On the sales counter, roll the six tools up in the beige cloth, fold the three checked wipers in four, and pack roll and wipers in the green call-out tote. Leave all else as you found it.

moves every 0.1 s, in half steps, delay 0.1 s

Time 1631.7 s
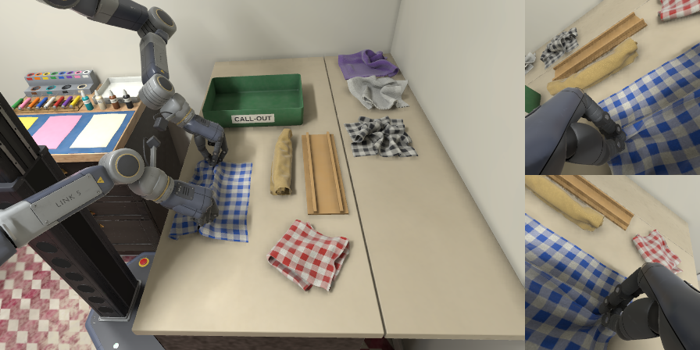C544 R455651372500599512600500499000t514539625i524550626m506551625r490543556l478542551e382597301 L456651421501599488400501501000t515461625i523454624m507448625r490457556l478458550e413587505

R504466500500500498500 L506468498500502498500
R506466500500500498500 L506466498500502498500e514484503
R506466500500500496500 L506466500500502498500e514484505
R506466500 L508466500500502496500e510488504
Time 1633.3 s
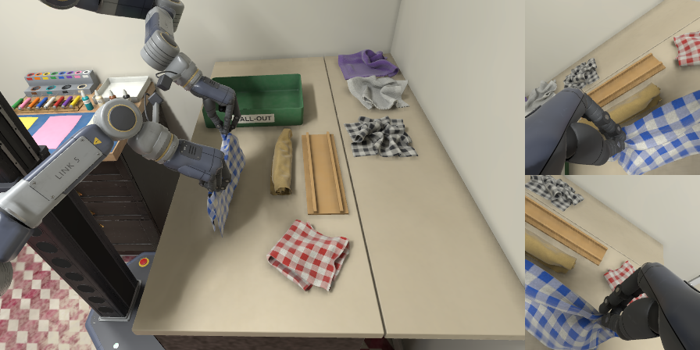C544 R467623371508599512600493495000t514540625i524550626m506551625r490543556l478542551e394594302 L469623421508599488400508504000t516461625i523454624m507448625r490457556l478458550e422577506

R510484500 L512484498e508492498
R506488498500502498500 L508488500500500498500e506494498
R504492498 L504492500e504496500
hold
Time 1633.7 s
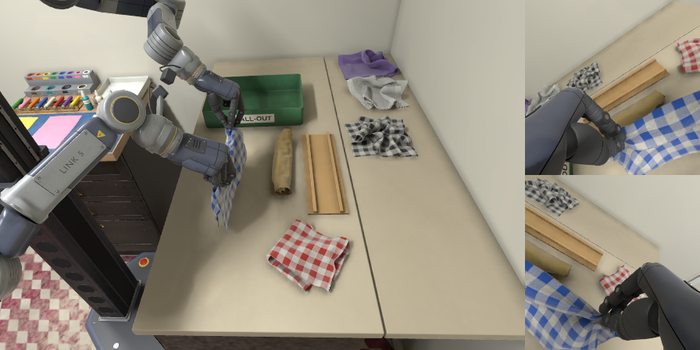C544 R470620371509599512599492494000t514540625i524550626m506551625r490543556l478542551e397593303 L472620421508599488400509504000t516461625i523454624m507448625r490457556l478458550e424575505

hold
hold
hold
hold
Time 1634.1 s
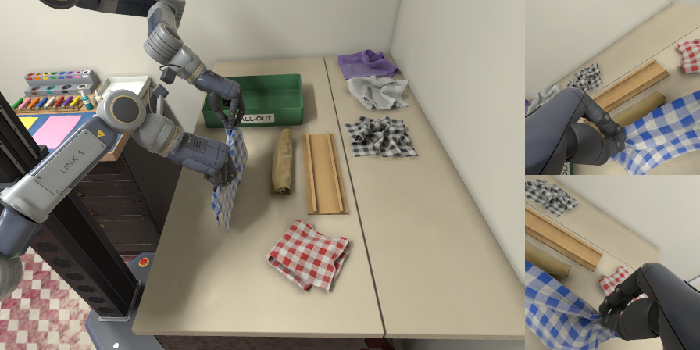C544 R470620371509599512599492494000t514540625i524550626m506551625r490543556l478542551e397593303 L472620421508599488400509504000t516461625i523454624m507448625r490457556l478458550e424575505

hold
hold
hold
hold
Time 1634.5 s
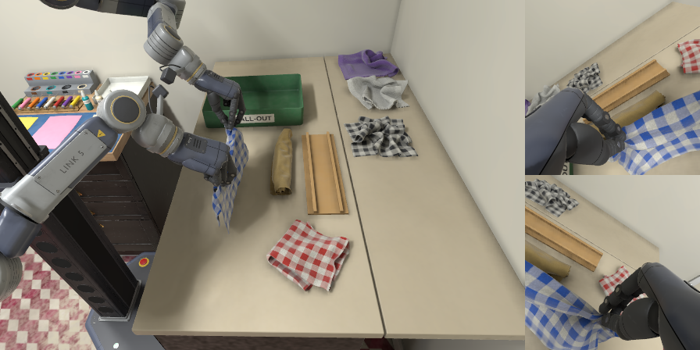C544 R470620371509599512599492494000t514540625i524550626m506551625r490543556l478542551e397593303 L472620421508599488400509504000t516461625i523454624m507448625r490457556l478458550e424575505

hold
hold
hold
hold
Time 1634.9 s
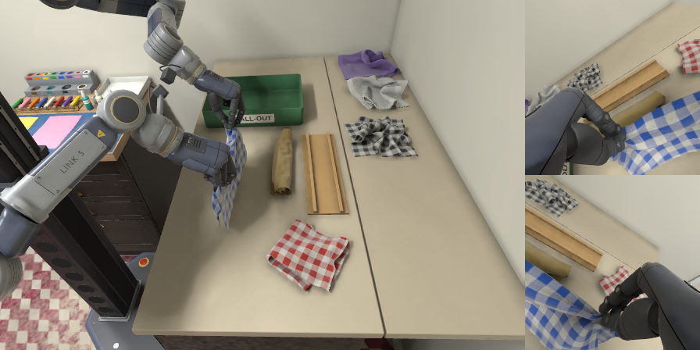C544 R470620371509599512599492494000t514540625i524550626m506551625r490543556l478542551e397593303 L472620421508599488400509504000t516461625i523454624m507448625r490457556l478458550e424575505

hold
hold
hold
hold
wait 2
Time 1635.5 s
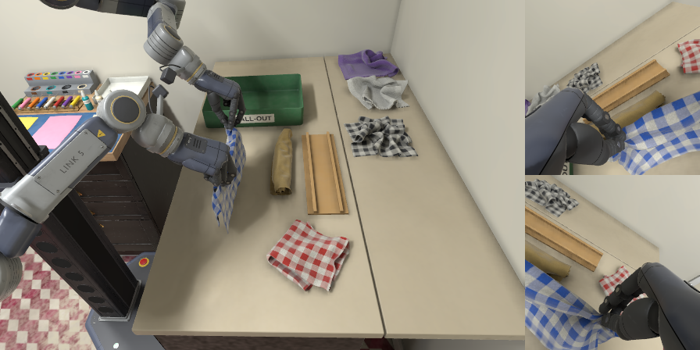C544 R470620371509599512599492494000t514540625i524550626m506551625r490543556l478542551e397593303 L472620421508599488400509504000t516461625i523454624m507448625r490457556l478458550e424575505

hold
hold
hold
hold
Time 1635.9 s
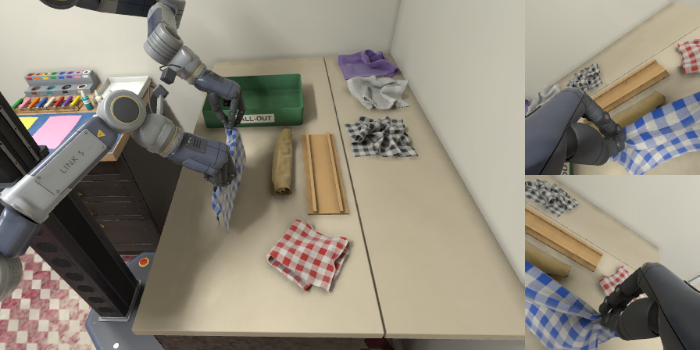C544 R470620371509599512599492494000t514540625i524550626m506551625r490543556l478542551e397593303 L472620421508599488400509504000t516461625i523454624m507448625r490457556l478458550e424575505

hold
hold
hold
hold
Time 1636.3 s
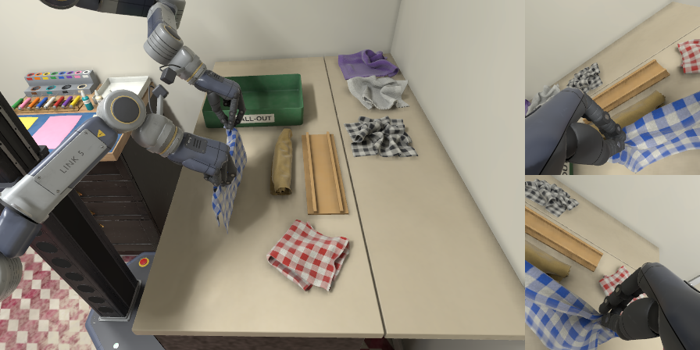C544 R470620371509599512599492494000t514540625i524550626m506551625r490543556l478542551e397593303 L472620421508599488400509504000t516461625i523454624m507448625r490457556l478458550e424575505

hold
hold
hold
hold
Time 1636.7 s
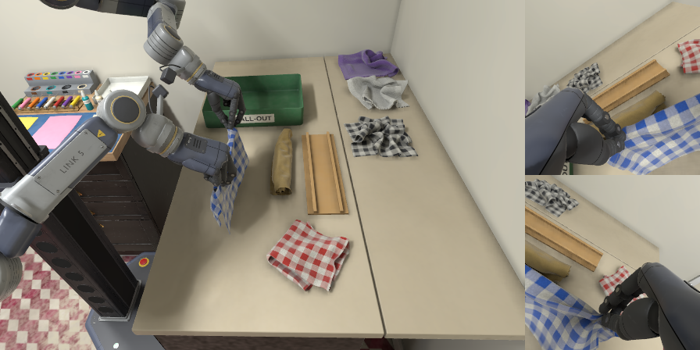C544 R470620371509599512599492494000t514540625i524550626m506551625r490543556l478542551e397593303 L472620421508599488400509504000t516460625i523454624m507448625r490457556l478458550e424575505

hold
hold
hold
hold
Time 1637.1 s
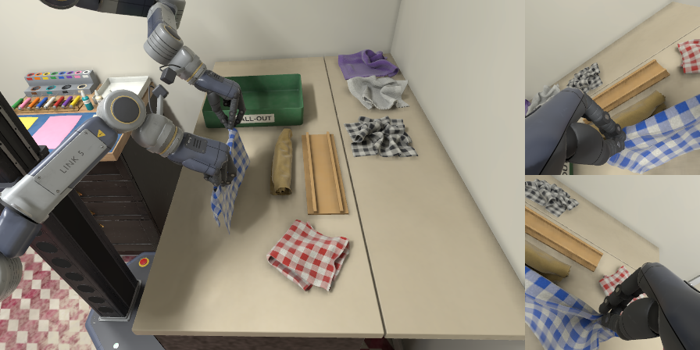C544 R470620371509599512599492494000t514540625i524550626m506551625r490543556l478542551e397593303 L472620421508599488400509504000t516460625i523454624m507448625r490457556l478458550e424575505

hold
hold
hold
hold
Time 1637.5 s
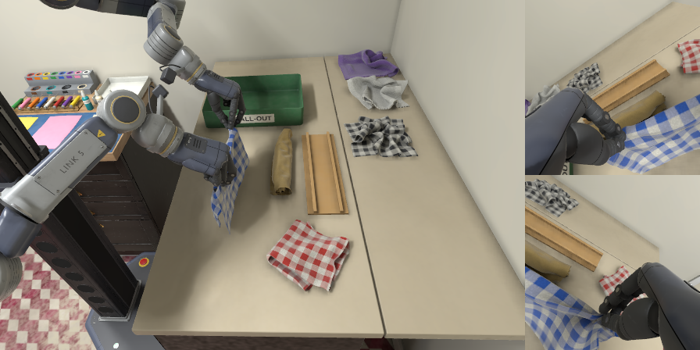C544 R470620371509599512599492494000t514540625i524550626m506551625r490543556l478542551e397593303 L472620421508599488400509504000t516460625i523453624m507448625r490457556l478458550e424575505

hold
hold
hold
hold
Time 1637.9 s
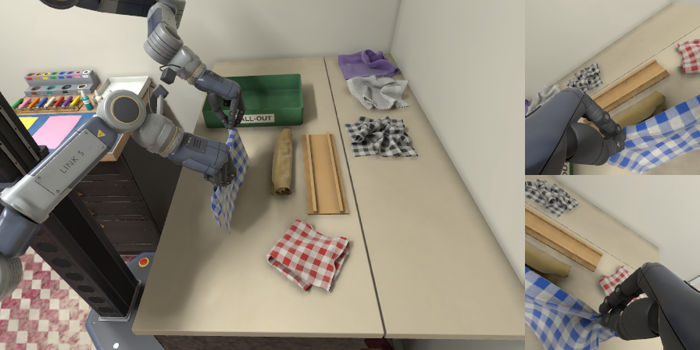C544 R470620371509599512599492494000t514540625i524550626m506551625r490543556l478542551e397593303 L472620421508599488400509504000t516460625i523454624m507448625r490457556l478458550e424575505

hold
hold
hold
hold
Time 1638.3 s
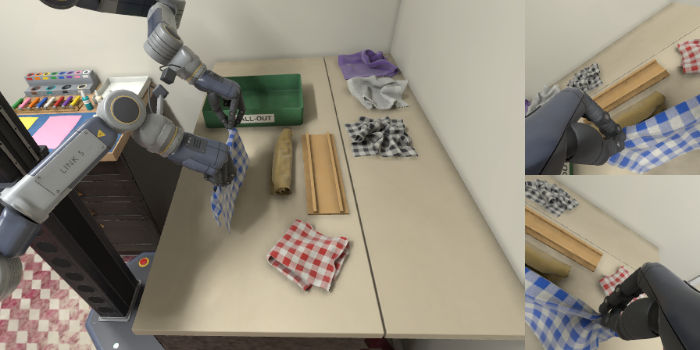C544 R470620371509599512599492494000t514540625i524550626m506551625r490543556l478542551e397593303 L472620421508599488400509504000t516460625i523454624m507448625r490457556l478458550e424575505

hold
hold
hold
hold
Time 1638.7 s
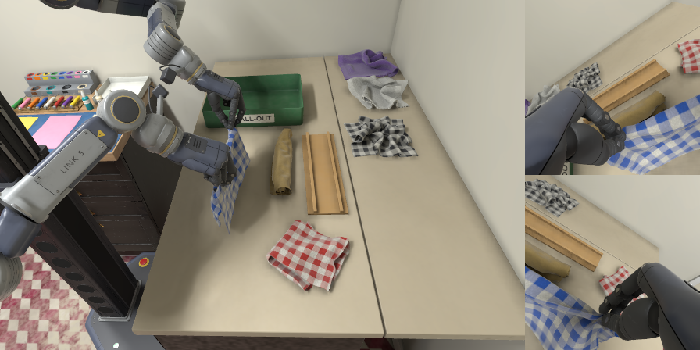C544 R470620371509599512599492494000t514540625i524550626m506551625r490543556l478542551e397593303 L472620421508599488400509504000t516460625i523453624m507448625r490457556l478458550e424575505

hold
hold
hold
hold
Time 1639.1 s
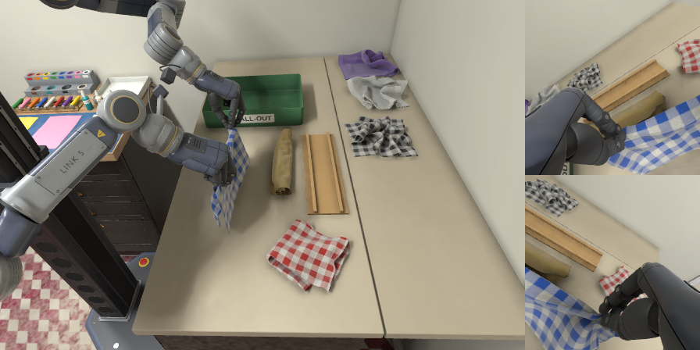C544 R470620371509599512599492494000t514540625i524550626m506551625r490543556l478542551e397593303 L472620421508599488400509504000t516460625i523453624m507448625r490457556l478458550e424575505

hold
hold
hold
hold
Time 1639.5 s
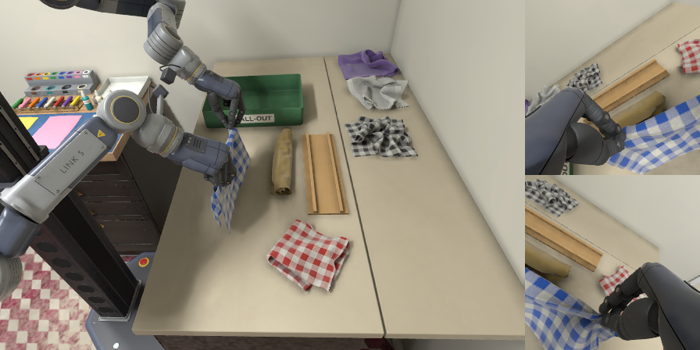C544 R470620371509599512599492494000t514540625i524550626m506551625r490543556l478542551e397593303 L472620421508599488400509504000t516460625i523454624m507448625r490457556l478458550e424575505

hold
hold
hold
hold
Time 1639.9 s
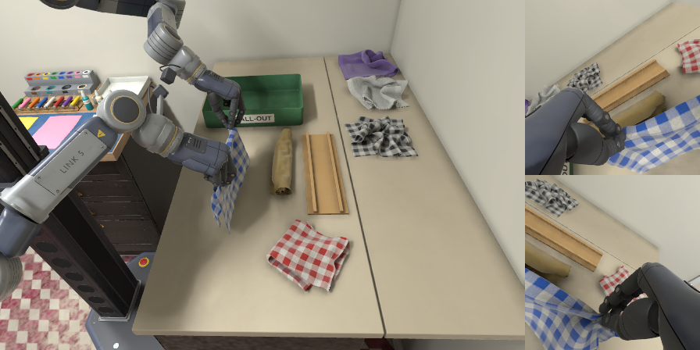C544 R470620371509599512599492494000t514540625i524550626m506551625r490543556l478542551e397593303 L472620421508599488400509504000t516460625i523454624m507448625r490457556l478458550e424575505

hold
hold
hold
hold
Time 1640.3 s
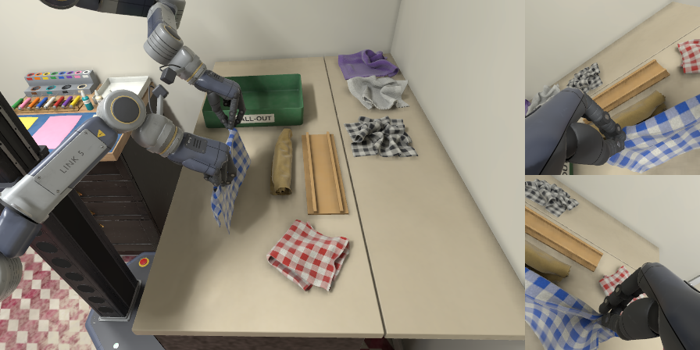C544 R470620371509599512599492494000t514540625i524550626m506551625r490543556l478542551e397593303 L472620421508599488400509504000t515460625i523453624m507448625r490457556l478458550e424575505

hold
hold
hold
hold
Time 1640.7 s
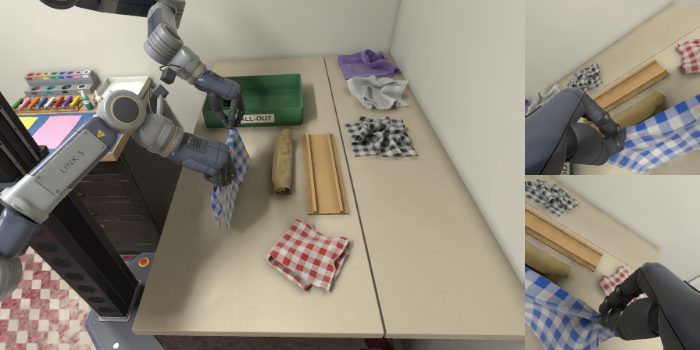C544 R470620371509599512599492494000t514540625i524550626m506551625r490543556l478542551e397593303 L472620421508599488400509504000t515460625i523453624m507448625r490457556l478458550e424575505

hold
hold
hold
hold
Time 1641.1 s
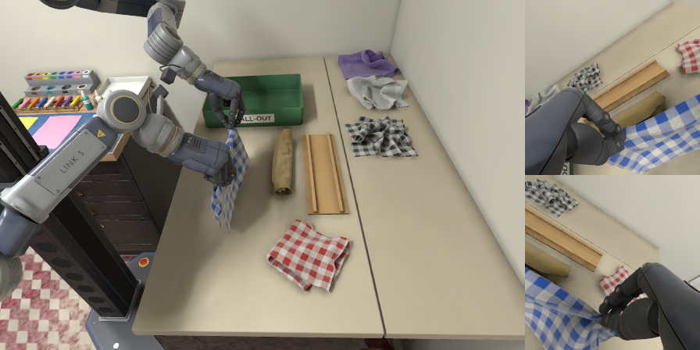C544 R470620371509599512599492494000t514540625i524550626m506551625r490543556l478542551e397593303 L472620421508599488400509504000t515460625i523454624m507448625r490457556l478458550e424575505

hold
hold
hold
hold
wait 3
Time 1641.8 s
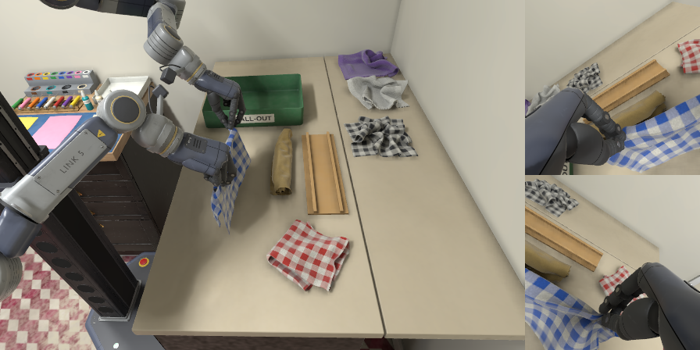C544 R470620371509599512599492494000t514540625i524550626m506551625r490543556l478542551e397593303 L472620421508599488400509504000t515460625i523454624m507448625r490457556l478458550e424575505

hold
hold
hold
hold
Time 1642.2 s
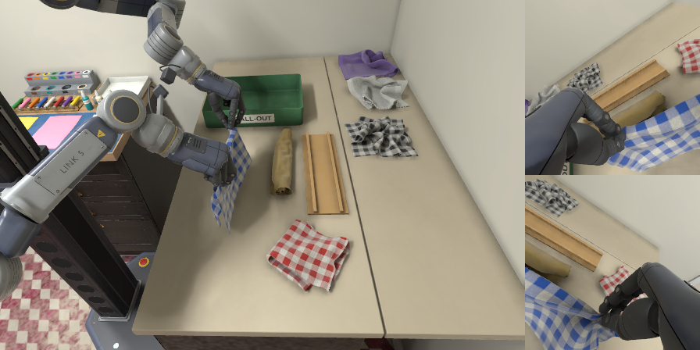C544 R470620371509599512599492494000t514540625i524550626m506551625r490543556l478542551e397593303 L472620421508599488400509504000t515460625i523454624m507448625r490457556l478458550e424575505

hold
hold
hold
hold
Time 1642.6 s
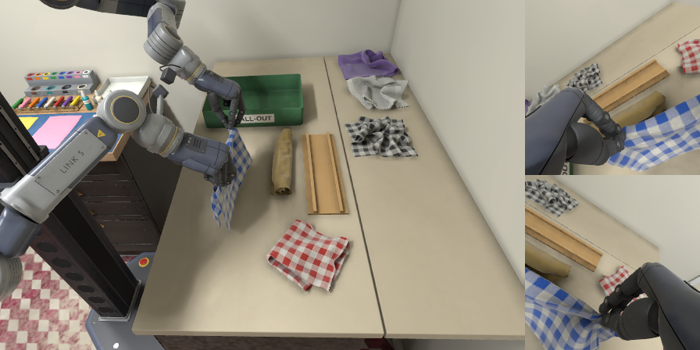C544 R470620371509599512599492494000t514540625i524550626m506551625r490543556l478542551e397593303 L472620421508599488400509504000t515460625i523454624m507448625r490457556l478458550e424575505

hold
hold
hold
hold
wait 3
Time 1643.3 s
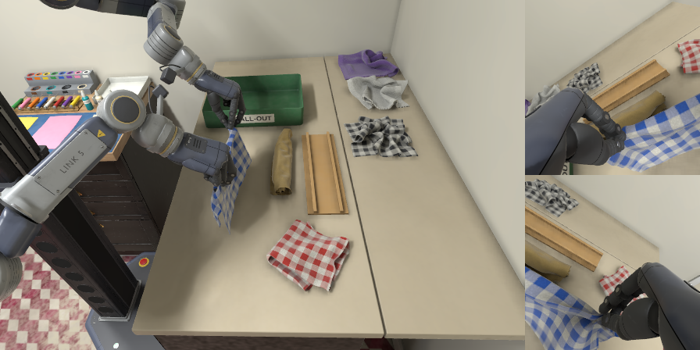C544 R470620371509599512599492494000t514540625i524550626m506551625r490543556l478542551e397593303 L472620421508599488400509504000t515460625i523454624m507448625r490457556l478458550e424575505

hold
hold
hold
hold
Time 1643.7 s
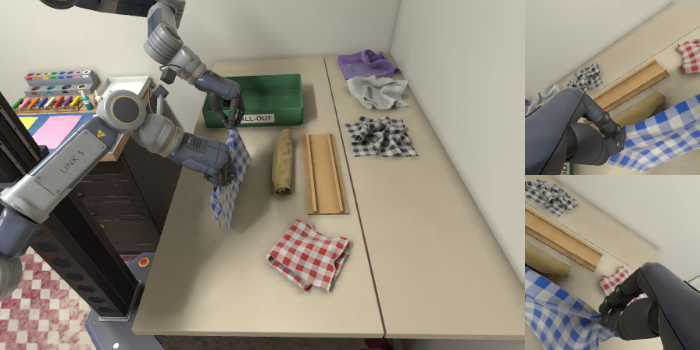C544 R470620371509599512599492494000t514540625i524550626m506551625r490543556l478542551e397593303 L472620421508599488400509504000t515460625i523454624m507448625r490457556l478458550e424575505

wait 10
R496500500500498502500 L494498500500498500500
R492500500500494502500 L490498500500498502500
R488500498500492504500 L482500497500498504500
R484500497500490506500 L476500497500496504500
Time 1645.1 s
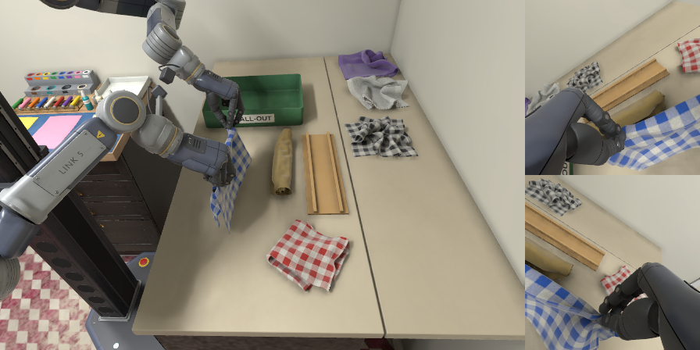C544 R469620371507599512600493497000t514540625i524550626m506551625r490543556l478542551e397593302 L471620420507599488400508503000t515460625i523454624m507448625r490457556l478458550e424575505

R480500497498484508500 L470500495500496504500
R476500497498480510500e501476478 L466500495500496506500
R474500497500480510500e499476476 L464502495500494506500
R472500497500480512500 L464502495500494506500
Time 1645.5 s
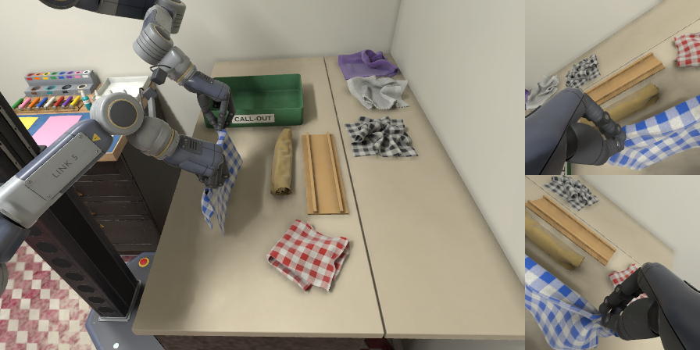C544 R464621370498599511599501511000t514540625i524550626m506551625r490543556l478542551e396588297 L463620419504599488400503498000t515460625i523454624m507448625r490457556l478458550e424578503

R472502495498478512500 L466500495500496508500e504504492
R474502495498478510500 L466500495500496508500e504502492
R476504497500482510500 L466502497500494506500e502508490
R478506497500484510500 L464500497500494506500
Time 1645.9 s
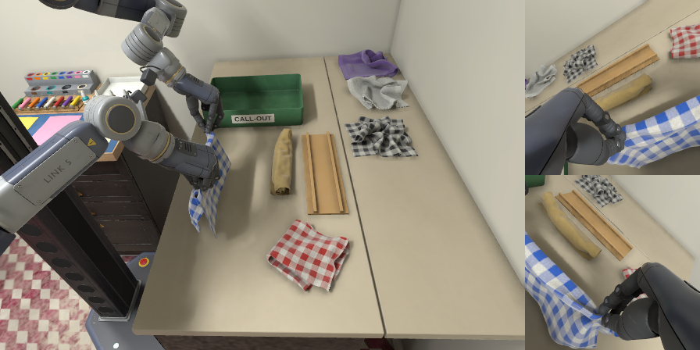C544 R458621370489599509596508525000t514540625i524550626m506551625r490543556l478542551e395585294 L457621418499599487400499495000t515460625i523454624m507448626r490457556l478458550e425579502

R482506497498486510500 L464500495500496508500
R486508499500490508500 L466500495500494508500
R490512500500494506500 L466500495500494506500
R496514500498498504500 L464502495500496506500
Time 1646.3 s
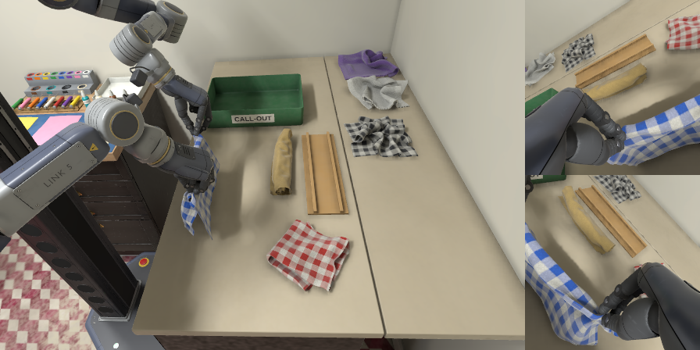C544 R455623369482598507593515534000t514540625i524550626m506551625r490543556l478542551e395583293 L449621417494599487401493491000t515460625i523454624m507448626r490457556l478458550e425582499

R500514502498498504500 L464502497500496506500
R504514504 L466502497500494506500e502510488
R510514506500500502500 L470504497500496508500e502508490
R514512507 L474508497500498508500e498510492
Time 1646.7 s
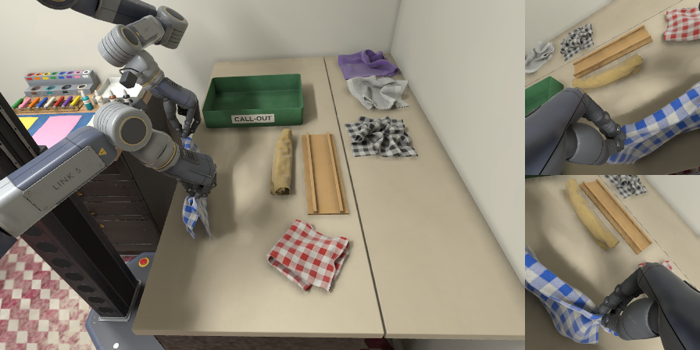C544 R456627369479598505592518535000t514540625i524550626m506551625r490543556l478542551e397583294 L441622416489598486402488487000t515460625i523454624m507448626r490457556l478458550e425585496

R516512507500500502500 L482512497500498506500e496508496
R518512507 L488514500500498504500
R518512509498500502500 L496516500498498504500
R518510509 L504518502498500504500
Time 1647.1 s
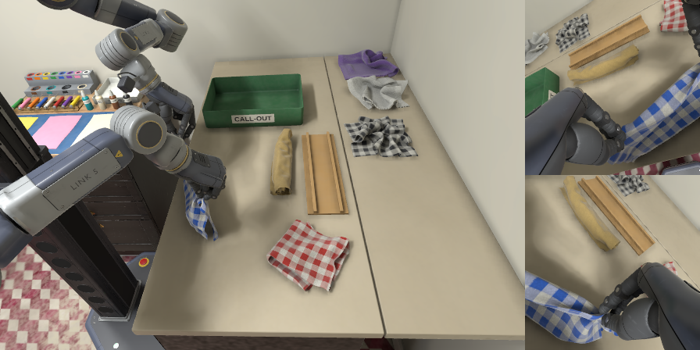C544 R460630371477597505592520535000t514540625i524550626m506551625r490543556l478542551e401584296 L439625415486598485402484485000t515460625i523454624m507448626r490457556l478458550e423587495

R518512507 L512518506500500504500
R518514507500500502500 L518516509500498502500
R518514509498500504500 L520514509500498502500
R518514509498500504500 L522514509500498502500
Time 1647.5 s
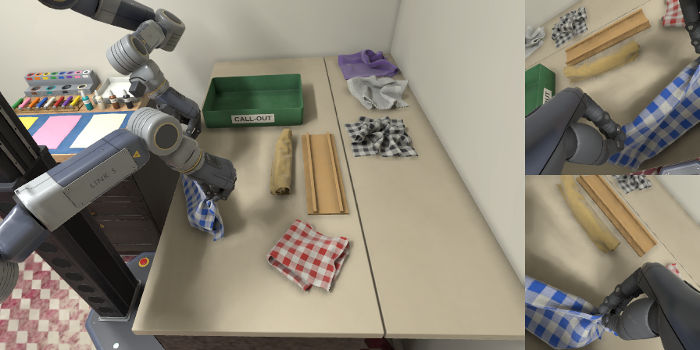C544 R464633372476597504591522535000t514540625i524550626m506551625r490543556l478542551e404584298 L442629416484597485403481485000t515460625i523454624m507448626r490457556l478458550e422587497

R518516507498498506500 L524514509498498502500
R518518507498498506500 L524516509498498502500
R518516509498500504500 L522518509500498504500
R518516509498500504500 L522518509498498506500e500494506
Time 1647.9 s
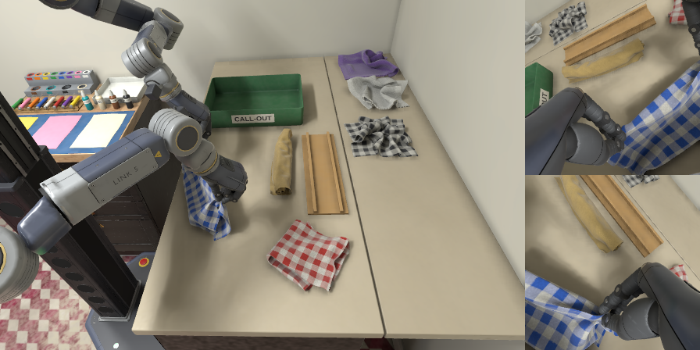C544 R469637374471596502590527535000t514540625i524550626m506551625r490543556l478542551e411584302 L448633418481597484404478483000t515460625i523454624m507448626r490457556l478458550e420587500

R518518507498500506500 L524520509498498506500
R518518507498500506500 L524520509498496506500
R518518509498498506500 L524520509498498508500
R518516509498498506500e527490519 L524522509498498508500
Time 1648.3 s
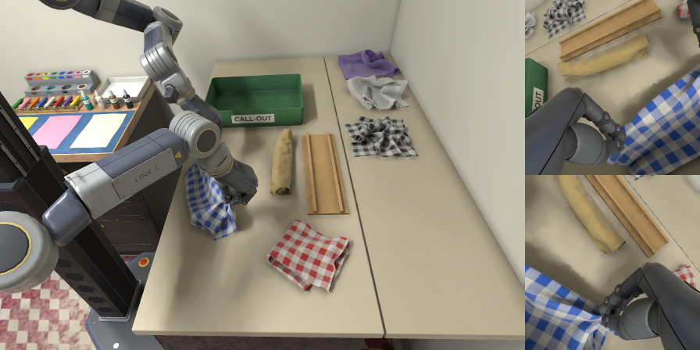C544 R473641375467594500588531535000t514540625i524550626m506551625r490543556l478542551e415584305 L453637420477596482405474482000t515460625i523454624m507448626r490457556l478458550e419586501

R518516507500500506500e525490517 L522522509498498506500
R518518507498500504500 L522522509498498506500
R518518507498500504500 L524522509498498508500
R520518507498500506500 L524522509498498508500
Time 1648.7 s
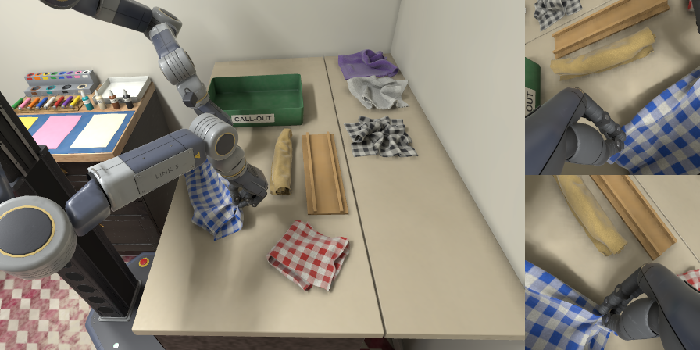C544 R477645377462593498587536535000t514540625i524550626m506551625r490543556l478542551e420582309 L458642422471594480407468481000t515460625i523454624m507448626r490457556l478458550e419586501

R520518507498498506500 L522522509498498508500
R518518507498498506500 L522522509498498508500
R518516507498500506500 L522522509500498506500
R518516507498500504500 L524522507498498506500
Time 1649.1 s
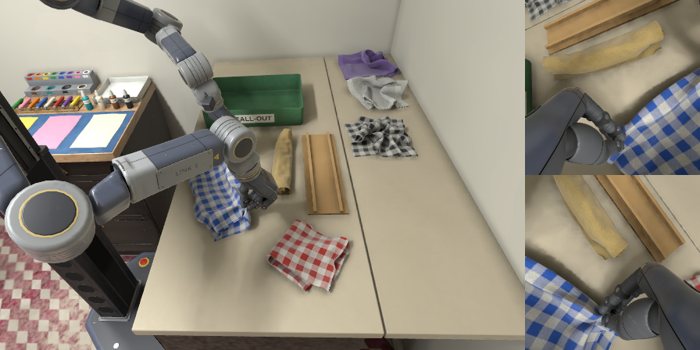C544 R482649379457590497584541535000t514540625i524550626m506551625r490543556l478542551e425582315 L463647424466591478410461480000t515460625i523454624m507448626r490457556l478458550e419587500

R516516507498500504500 L524522507498498508500e512496492
R516516507498500504500 L522522509498498508500
R514514507500498504500 L520518509500498506500
R510510504500500504500 L516514507500498504500
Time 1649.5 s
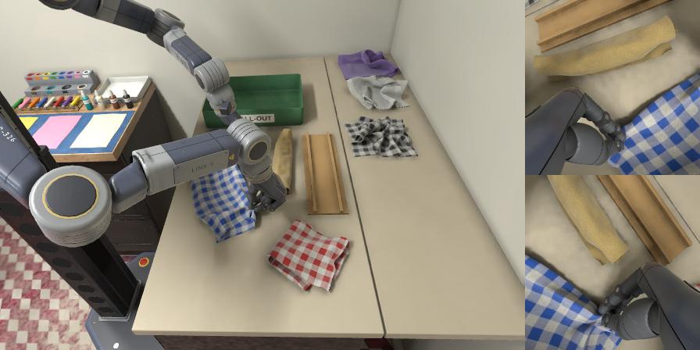C544 R486653380454589495582545535000t514540625i524550626m506551625r490543556l478542551e429581321 L469652426460589476413456480000t515460625i523454624m507448626r490457556l478458550e421587498

R506506502 L510510504498498502500
R502502502498500500500 L506506502
L502502500500500500500
hold
